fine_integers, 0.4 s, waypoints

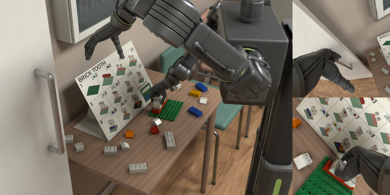R 334 -392 58, 0 0 -100, 96 -28 0, 14, tips 12 21 103, 13 58 104, 5 38 53, -8 36 47, -18 34 43. L 470 55 518, 0 0 -100, -100 0 0, 81, tips 13 10 103, 18 -89 104, 3 -90 105, -11 -90 102, -24 -88 86. Base. Camera 248 1093 1058, 8 -83 -55, -100 -10 0
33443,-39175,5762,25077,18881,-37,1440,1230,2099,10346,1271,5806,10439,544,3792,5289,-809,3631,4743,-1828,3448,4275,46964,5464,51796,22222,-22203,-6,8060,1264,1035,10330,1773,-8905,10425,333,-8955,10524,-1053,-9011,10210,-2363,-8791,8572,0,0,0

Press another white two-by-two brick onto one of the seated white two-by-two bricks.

33362,-39152,4528,25125,18910,-73,0,1774,5900,8429,1991,1984,8385,545,3794,5280,-814,3563,4779,-1808,3450,4266,47042,5403,51779,22215,-22218,-21,8060,1264,1035,10330,1773,-8905,10425,333,-8955,10524,-1053,-9011,10210,-2363,-8791,8572,-23,-43,-2
